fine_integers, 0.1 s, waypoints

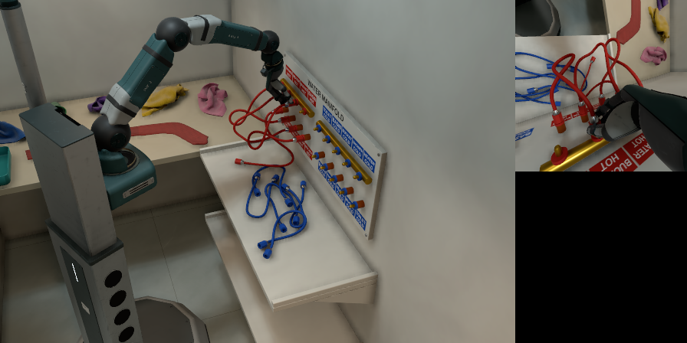R 680 -149 1117, 28 -64 -71, 12 76 -64, 14, tips 19 33 126, 23 63 128, 3 60 129. Base. Camera -601 -1246 2046, 58 56 -59, 70 -72 0
68022,-14893,111745,160,26565,-9914,1379,1895,3286,12572,2257,6350,12821,306,5981,12882,0,0,0

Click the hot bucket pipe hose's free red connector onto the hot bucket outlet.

69075,-15799,111844,-455,26636,-10031,26,1095,4786,11872,2032,4632,12320,491,4537,12273,-7,0,3
